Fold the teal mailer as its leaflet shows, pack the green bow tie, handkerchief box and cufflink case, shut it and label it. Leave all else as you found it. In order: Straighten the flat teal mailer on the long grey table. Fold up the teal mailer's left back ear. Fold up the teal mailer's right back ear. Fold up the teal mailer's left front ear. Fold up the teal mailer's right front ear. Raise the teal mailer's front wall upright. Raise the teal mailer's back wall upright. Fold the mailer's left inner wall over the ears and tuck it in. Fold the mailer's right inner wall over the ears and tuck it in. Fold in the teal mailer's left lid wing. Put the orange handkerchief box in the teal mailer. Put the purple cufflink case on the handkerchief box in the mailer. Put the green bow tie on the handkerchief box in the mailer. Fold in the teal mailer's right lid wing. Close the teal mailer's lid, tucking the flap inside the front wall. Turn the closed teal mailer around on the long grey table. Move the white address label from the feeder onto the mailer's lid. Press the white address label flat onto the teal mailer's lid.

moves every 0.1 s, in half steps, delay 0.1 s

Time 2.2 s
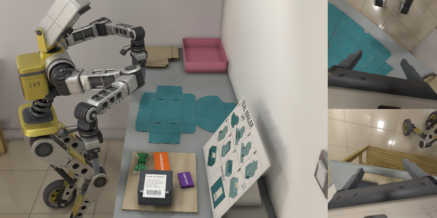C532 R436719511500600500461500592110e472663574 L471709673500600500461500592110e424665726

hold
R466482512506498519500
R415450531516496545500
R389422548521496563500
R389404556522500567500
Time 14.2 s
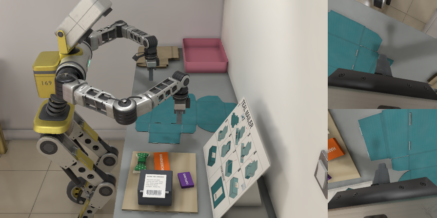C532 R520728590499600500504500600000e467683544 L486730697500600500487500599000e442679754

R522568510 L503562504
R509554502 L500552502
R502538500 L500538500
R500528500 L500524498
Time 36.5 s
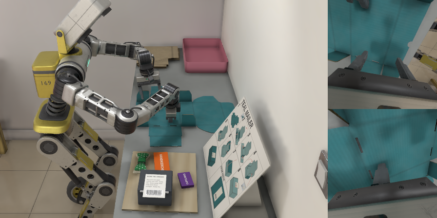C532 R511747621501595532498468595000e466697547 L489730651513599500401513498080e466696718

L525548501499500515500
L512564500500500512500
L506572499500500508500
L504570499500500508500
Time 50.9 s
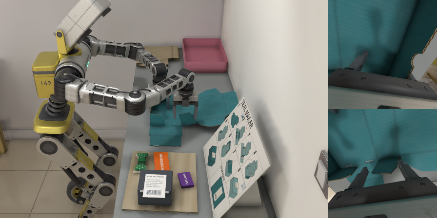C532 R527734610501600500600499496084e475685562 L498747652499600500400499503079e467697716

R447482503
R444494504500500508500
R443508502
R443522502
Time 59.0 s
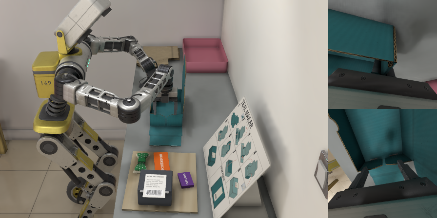C532 R504730612500600501600500496083e470686549 L509743669548588498504499600008e456695737

hold
L502518502498498498509
L502528502499498496500
L502538502498498492500
L502548502500500490500
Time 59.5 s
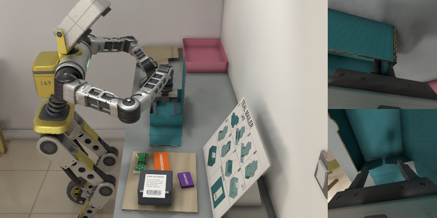C532 R504730612500600501600500496083e470686549 L509743669548588498504500600008e456695737

L501550504504500489500
L502546508507498496509
L500544508508498498500
L502540508505498497510
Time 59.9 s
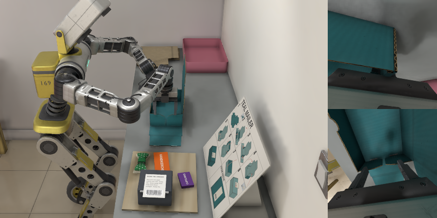C532 R504730612500600501600500496083e470686549 L509745669551586499504498600010e456696737

L502540508505498497503
R498546498 L501540506505498497497
hold
hold
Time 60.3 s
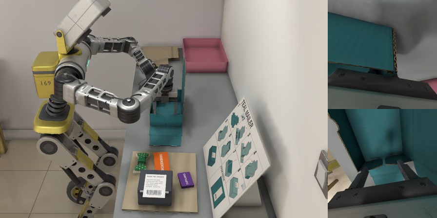C532 R504730612500600501600500496083e470686549 L509745669550587501504496600017e456696736

L503538504501500494497
hold
hold
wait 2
R494510493498494500500 L503532504500498498500
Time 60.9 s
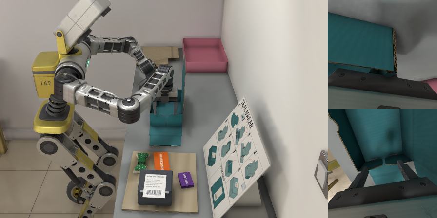C532 R504730612500600501600500496083e470686549 L509745669550587501504497600014e456696736

R493480485498488500500 L502526500496498501500
R493472475500476498500 L506518499496498501500
R491476467500460498500 L508512498496500499500
R488496453500444500500 L508510498
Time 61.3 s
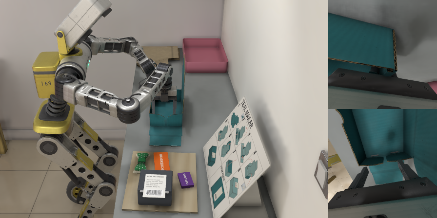C532 R503727609500600500600500505084e469684547 L509746669546589499504499600014e456696736

R488504443500432500460
R493514436500426500460e465498450
R500524433500426500460e464498452
R510534429500426500460
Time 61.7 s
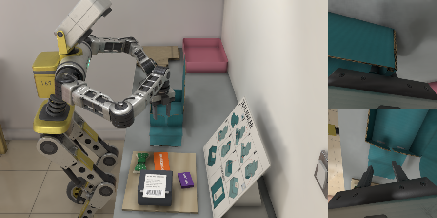C532 R500727597500600500586500550044e463683537 L509745669547588498504500600014e456696736

R516540427500424500472 L502512502500500500486
R517540427500424500500
R517542427500426500500
R516546431498430500500
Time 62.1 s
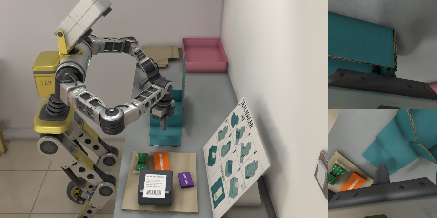C532 R503734582500600501547499588000e455685528 L509745669547588498504500600009e456696736

R514550440498436500500
R511554463500458500500
R503554487500482500500
R500534502
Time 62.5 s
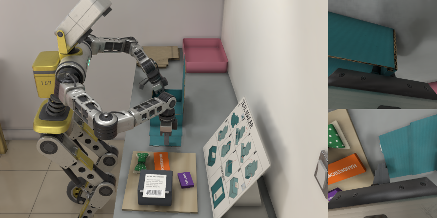C532 R506744570500600500506500600000e450687524 L509745669547588498504500600009e456696736

R502510510
R503502514
R503500516
R501486514
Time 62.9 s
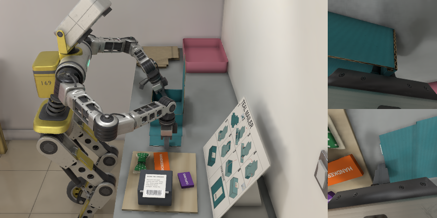C532 R506748570500600500504500600000e450688525 L509745669547588498504500600009e456696736

R501470516
R501458522
R502458528
R501460536
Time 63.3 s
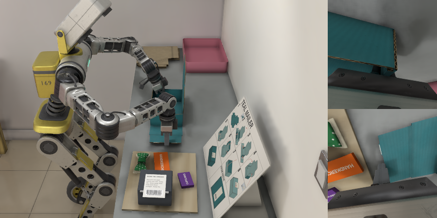C532 R506743572500600499505501600000e451687526 L510745669547588498504499600009e456696737

R501468535
R499496506
R498530472
R499558464
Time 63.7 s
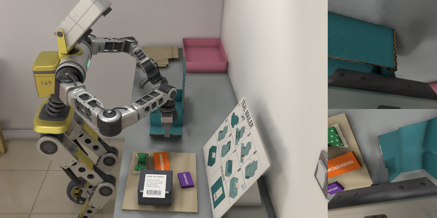C532 R506736576500600499504501600000e453685527 L510745669547588498504499600009e456696737

R499566476
R501546496
R500512512
R501476526506500499500
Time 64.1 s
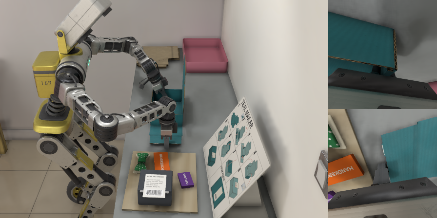C532 R506748570500600500504500600000e450689525 L510745669547588498504499600009e456696737

R503452532512500500500
R502442551522498499500
R504444567531498500500
R503446573541498500500e500490498
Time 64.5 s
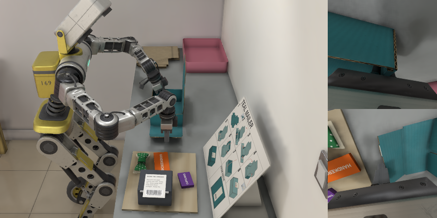C532 R506741574500600505505495600000e451687525 L510745669547588499504499600009e456696737

R502448569545500499523
R502458561540500498500
R503476563533500499540
R503492575522500497537
